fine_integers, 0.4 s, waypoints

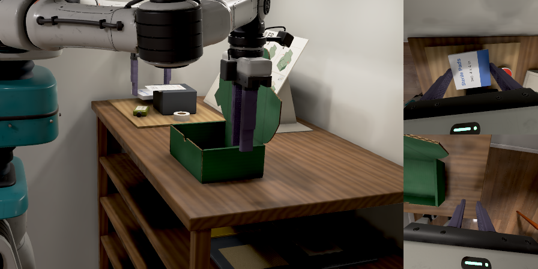R 456 -272 123, 0 0 -100, -2 -100 0, 30. L 508 592 46, 0 1 -100, 99 15 0, 103. Base. Camera 22 -1213 430, 34 90 -27, 94 -34 3
45616,-27209,12285,31383,-236,75,2984,50836,59196,4590,-20424,-23750,-85,10324,0,0,0

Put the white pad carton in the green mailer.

45578,-27243,12295,31390,-237,107,2984,50688,57511,12844,-20917,-23220,-84,10115,-3,0,0
